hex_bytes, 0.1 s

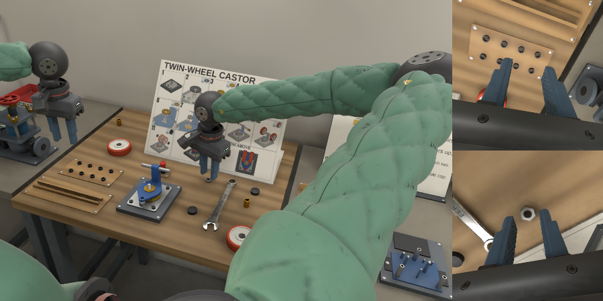R -13 632 824, 0 100 0, -77 0 64, 28. L -394 522 804, 0 100 -1, -98 0 21, 36. Base. Camera 665, 3 56 83, 100 -6 0

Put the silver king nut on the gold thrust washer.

80280483E8008007E4BE3800800800800800800ABC800800800
